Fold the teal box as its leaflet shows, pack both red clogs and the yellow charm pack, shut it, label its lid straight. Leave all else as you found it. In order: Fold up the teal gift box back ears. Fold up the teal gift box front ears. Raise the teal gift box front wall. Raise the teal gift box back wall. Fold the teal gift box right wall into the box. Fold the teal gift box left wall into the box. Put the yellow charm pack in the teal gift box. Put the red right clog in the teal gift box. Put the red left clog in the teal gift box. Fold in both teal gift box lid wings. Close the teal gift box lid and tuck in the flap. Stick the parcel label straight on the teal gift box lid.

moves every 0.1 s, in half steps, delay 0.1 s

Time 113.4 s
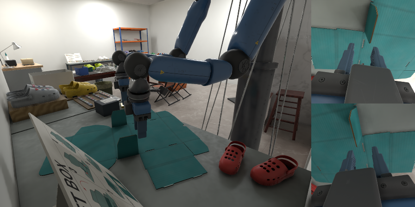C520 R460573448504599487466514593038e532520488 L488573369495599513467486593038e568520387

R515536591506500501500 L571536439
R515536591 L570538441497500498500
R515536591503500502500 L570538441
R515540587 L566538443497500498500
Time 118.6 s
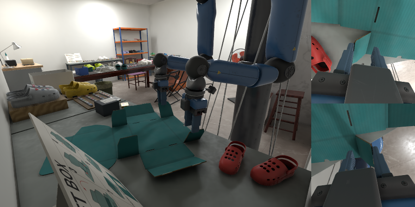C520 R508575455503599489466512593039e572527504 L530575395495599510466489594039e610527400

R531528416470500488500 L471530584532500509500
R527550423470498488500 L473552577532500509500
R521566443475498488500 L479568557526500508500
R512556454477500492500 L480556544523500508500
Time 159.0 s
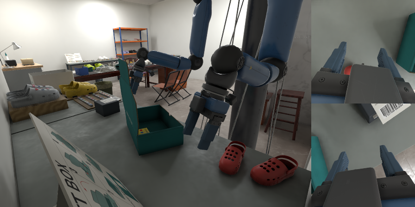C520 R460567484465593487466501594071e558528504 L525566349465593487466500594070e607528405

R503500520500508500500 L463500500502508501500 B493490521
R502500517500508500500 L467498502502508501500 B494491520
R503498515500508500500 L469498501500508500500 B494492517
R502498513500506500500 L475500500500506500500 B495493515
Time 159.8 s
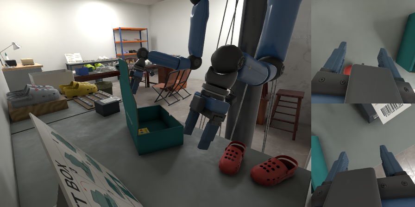C520 R460567484465593487465500594071e558528507 L526566349465593487466500594070e606527407

hold
hold
L502500501
hold
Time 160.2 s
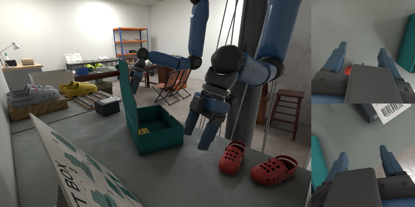C520 R460567484465593487466500594071e558528507 L526566349465593487466500594070e606527407

hold
hold
L523502516503488495503
L548504529509476489500
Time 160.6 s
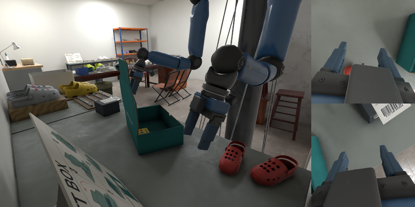C520 R460567484465593487466500594071e558528507 L528567351467594487462499593070e608527408

L555504536510472487500
L555504538510472487506
L555504536510472487500
L555504536510472487500
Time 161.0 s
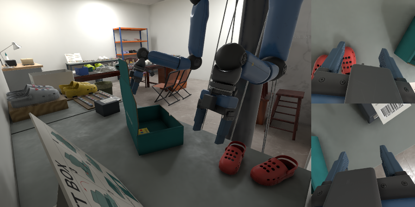C520 R460567484465593487466500594071e558528507 L540567359479597488443498582076e614528413

L555504536510472487500
L556506534510472487504
L560512532510472487500
L562522524510474487500
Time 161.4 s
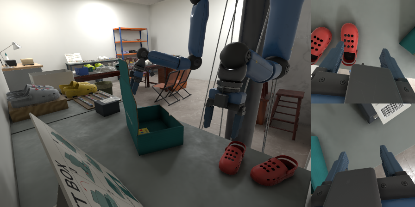C520 R460567484465593487466500594071e558528507 L553569366491599492426499567080e620528418

L559544501505482491500
L550558480503492495500
L530538480
L509512492
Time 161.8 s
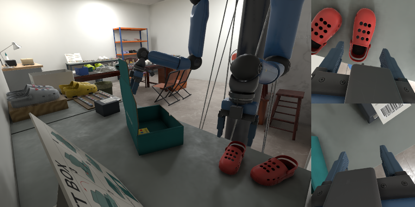C520 R460567484465593487466500594071e558528507 L563579364496600495421500561080e623527422

hold
hold
L491520495499504502500
L485542489499506502496
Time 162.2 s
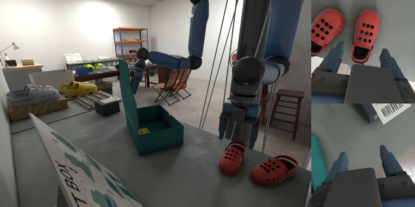C520 R460567484465593487466500594071e558528507 L563581364495600494422500562080e623527422

L491548492500504500500
L497548498
L498542499
L500530500
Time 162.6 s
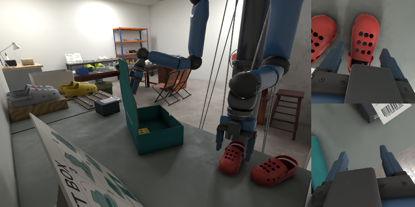C520 R460567484465593487466500594071e558528507 L561591363495600495423500563080e622527421

L502516501
L502504501500500500497
hold
L500498500500500500497
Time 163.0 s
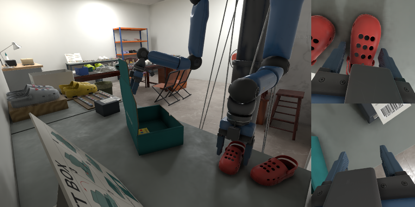C520 R460567484465593487466500594071e558528507 L561593363495600495423500563073e622527421

hold
L500500500500500500497
hold
L500500500500500500497
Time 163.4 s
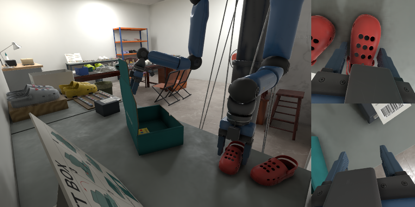C520 R460567484465593487466500594071e558528507 L561593363495600495423500563067e622527421

hold
L500500500500500500497
hold
L500498500500500500497
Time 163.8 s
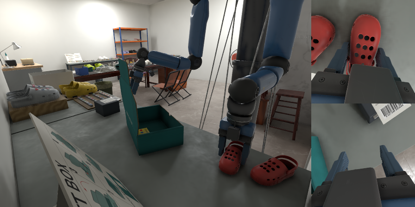C520 R460567484465593487466500594071e558528507 L561594363495600495423500563061e622527421

hold
L500500500500500500497
L500500500
L498492499500500500497
L495456497500500500497
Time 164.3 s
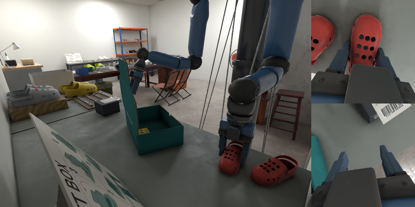C520 R460567484465593487466500594071e558528507 L561593363496600495423500563058e622527421

L490418497500500500497
L486400497500502500497
L479402500500504500500
L459420507500510500500
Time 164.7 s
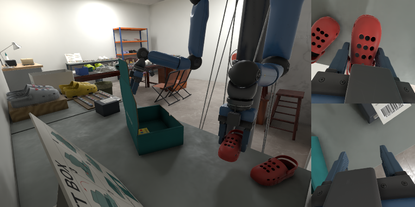C520 R460567484465593487466500594071e558528507 L559575362495600494423500564058e620528418

L435438514500516500500
L415466521501522498500
L405488527500528500500
L402498527500530500500
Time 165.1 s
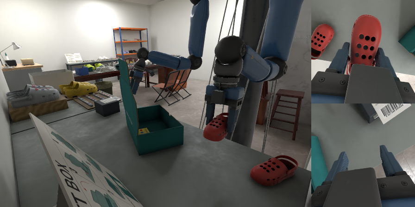C520 R460567484465593487466500594071e558528507 L543564366495600495433501574058e609527410

L402500527502528501500
L404500528502528501500
L404498531499528502500
L408498537499526502500
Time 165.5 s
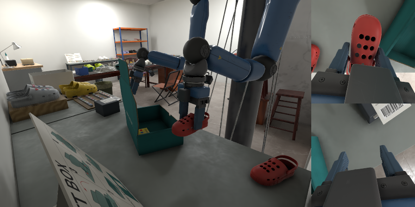C520 R460567484465593487466500594071e558528507 L521564372495600496451501587058e594525406

L413500548502522501500
L427502564502516501500
L441502579499510502500
L454502589
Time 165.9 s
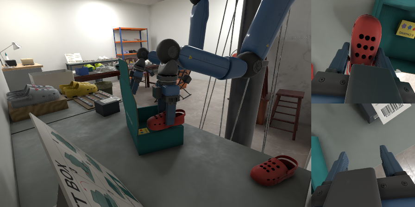C520 R460567484465593487466500594071e558528507 L504565385494600497465501593058e582521407

L461500593
L465502595502500501500
L465502595
L464502592
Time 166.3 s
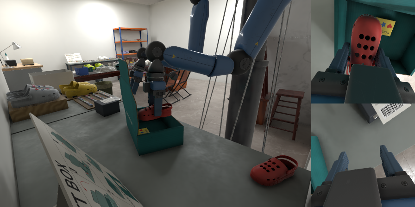C520 R460567484465593487466500594071e558528507 L495565406493600497466501594058e577519413

L464502592
L463504594
L466502589
L481500554
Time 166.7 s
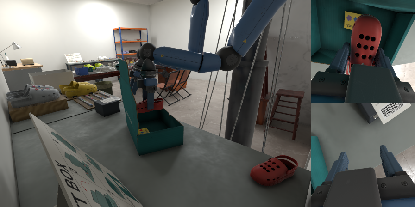C520 R460567484465593487466500594071e558528507 L487566426493600497465501594058e569515421

L496498516
hold
hold
hold
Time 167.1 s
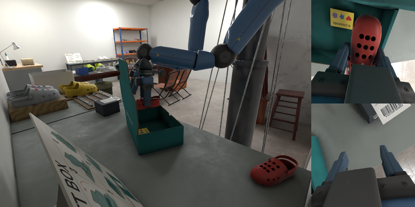C520 R460567484465593487466500594071e558528507 L485566431493600497466500594058e568514421

L500500500
L496524500
L490568497
L488592493
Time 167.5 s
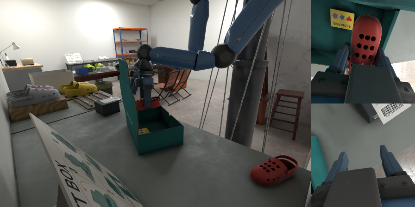C520 R460567484465593487466500594071e558528507 L484571431493600497466501594058e567514421

L488590493502500501500
L493576496
L498560499
L500538500500500500511
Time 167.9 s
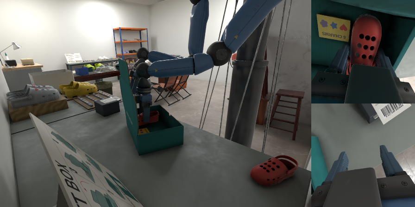C520 R460567484465593487466500594071e558528507 L482589429494600498465500594058e563511421

L500514500
hold
L502500501
hold
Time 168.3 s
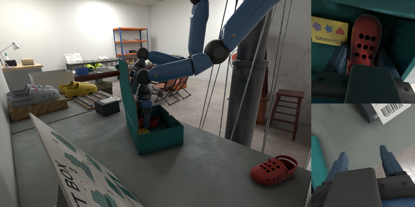C520 R460567484465593487466500594071e558528507 L482593430494600498465500594069e562510421

hold
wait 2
L503460502
L510422503
L519404504
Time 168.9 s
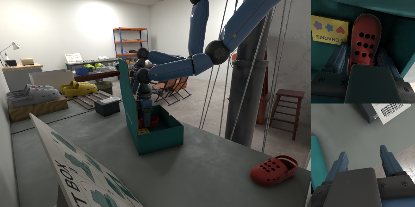C520 R460567484465593487466500594071e558528507 L483587430493600498465500594069e565513421

L530404501
L550428480
L571460455498502499503
L582484436
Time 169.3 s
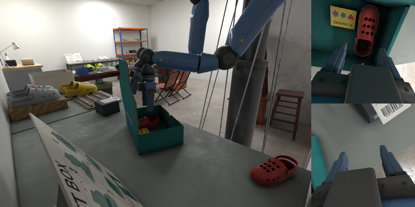C520 R460567484465593487466500594071e558528507 L491569427493600498466500594069e577519419

L584496428499502497500
L584500428498502496500
L586500429497502498504
L586500429
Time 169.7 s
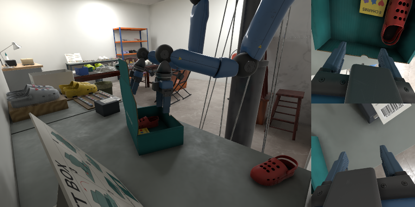C520 R460567484465593487466500594071e558528507 L510568412494600497467501594074e594525414

L584502428498502499500
L583502430497504498500
L583500430
L584500428
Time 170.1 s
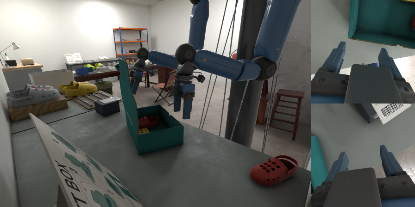C520 R460567484465593487466500594071e558528507 L528568396494600495469503595074e610528413

L584502428497502498503
L583502430
L583500430497502498504
L584500428
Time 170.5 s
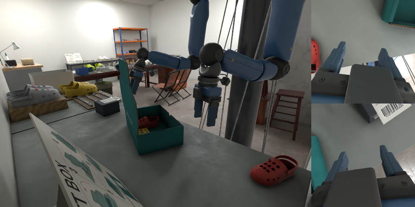C520 R460567484465593487466500594071e558528507 L547569380494600494470504595076e622528418

L584500428498502499500
L583502430497502498500
L583502430497502498503
L582508429497502498500
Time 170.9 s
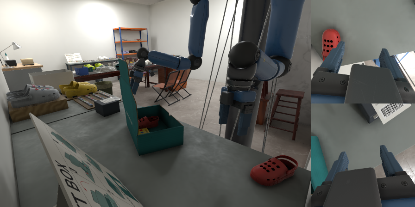C520 R460567484465593487466500594071e558528507 L565569365495600493472505596081e624527424

L582518429498502496500
L573542436498502495500
L558558446499500493500
L532540468
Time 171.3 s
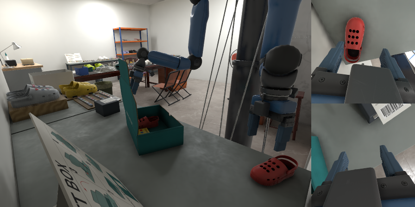C520 R460567484465593487466500594071e558528507 L582575351497600493474506596081e620527424

L511514488
hold
hold
L501536498
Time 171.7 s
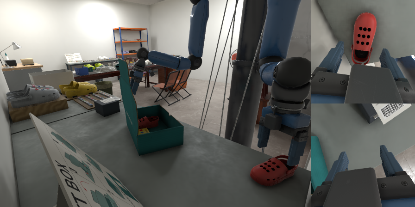C520 R460567484465593487466500594071e558528507 L585579348498600493474507596081e620527424

L502570497498500499497
L504568498
L501548498
L500526500
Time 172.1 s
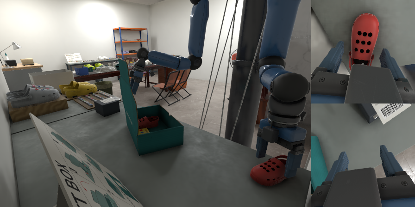C520 R460567484465593487466500594071e558528507 L585591347499600492474507596080e620527424

L500506500500502500497
hold
L500498500500500500497
hold
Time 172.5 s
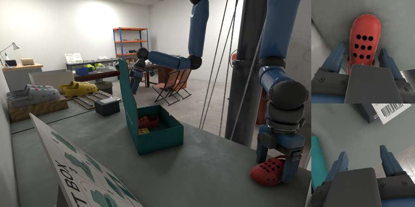C520 R460567484465593487466500594071e558528507 L585593347499600492474507596072e620527424

L500500500500500500497
hold
L500500500500500500497
hold
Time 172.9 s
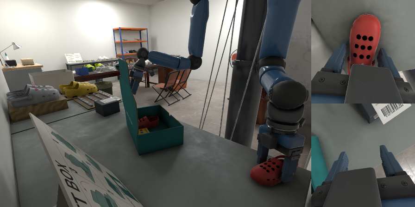C520 R460567484465593487466500594071e558528507 L585593347499600492474507596066e620527424

L500500500500500500497
hold
L500498500500500500497
hold
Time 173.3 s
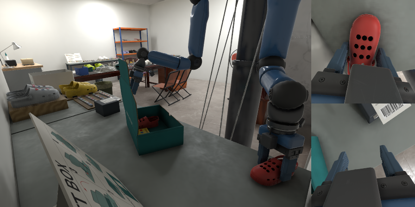C520 R460567484465593487466500594071e558528507 L585594347499600492474507596060e620527424

L500500500500500500497
hold
L502500501500500500497
hold
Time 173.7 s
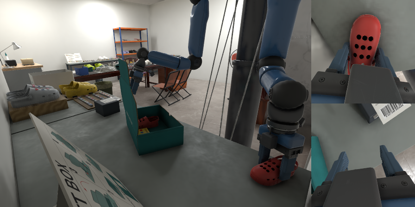C520 R460567484465593487466500594071e558528507 L585593347499600492474507596057e620527424

L500494500499500502497
L494456499499500502497
L488414498501500503497
L483398497500500504497
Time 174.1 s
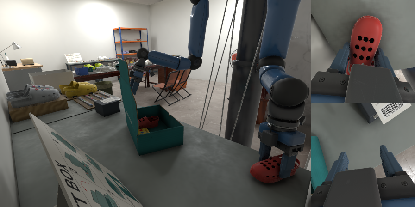C520 R460567484465593487466500594071e558528507 L584587347498600492474508596055e620527424

L478402499500500504497
L456418509501498503497
L431440521502498501497
L413468531502498501497
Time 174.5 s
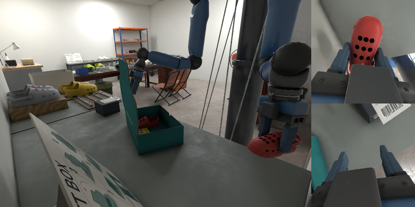C520 R460567484465593487466500594071e558528507 L576567348495600491473507596055e618528419

L406490536503498502497
L402500539503496502497
L402502539
L402500539503496502497
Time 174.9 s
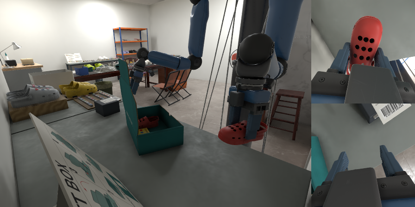C520 R460567484465593487466500594071e558528507 L555564356495600493471506596055e613528413

L402500539
L401502541503498502500
L399502540503496502500
L400500538503496502500
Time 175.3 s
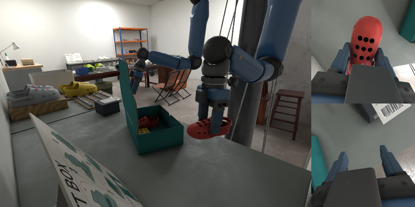C520 R460567484465593487466500594071e558528507 L534565365495600495469504595055e602527407

L402500539503496502500
L405500545
L410500553502498501500
L422502564502498501500
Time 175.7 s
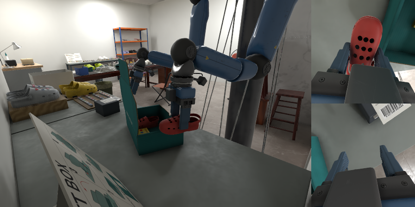C520 R460567484465593487466500594071e558528507 L513565375494600496466502594055e587523405

L433506577
L445508589
L460506588
L478504554502500501500
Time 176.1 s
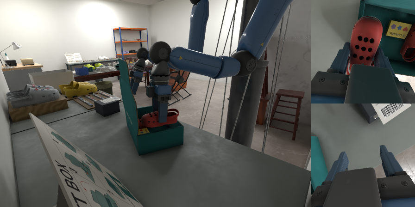C520 R460567484465593487466500594071e558528507 L499566393495600496466502594055e579520409

hold
hold
hold
hold
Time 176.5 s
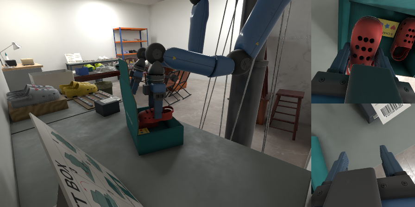C520 R460567484465593487466500594071e558528507 L497567397494600497465501594055e579520410

hold
hold
hold
L501498498
